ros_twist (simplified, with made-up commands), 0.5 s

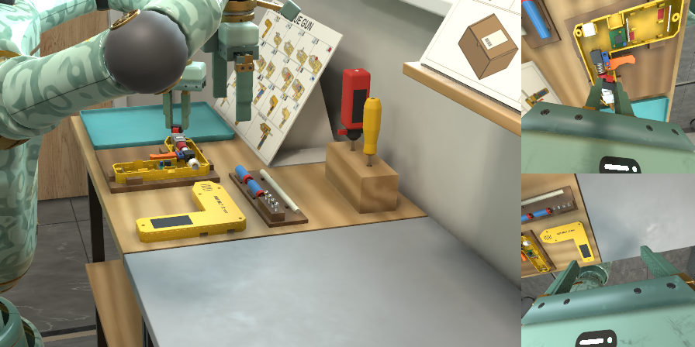R 440 -262 261, 0 1 -100, 0 -100 -1, 110. L 458 170 92, 1 1 -100, -89 46 0, 21. Base. Camera 95 -1418 616, 30 88 -36, 95 -32 2

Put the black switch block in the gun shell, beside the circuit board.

right_twist: {linear: {x: 0.000, y: 0.000, z: 0.000}, angular: {x: 0.00, y: 0.00, z: 0.00}}
right_gripper: {position: 0.110}
left_twist: {linear: {x: -0.064, y: -0.158, z: -0.036}, angular: {x: 0.00, y: 0.00, z: 0.79}}
left_gripper: {position: 0.019}
cmd_vel: {linear: {x: 0.000, y: 0.000}, angular: {z: 0.000}}
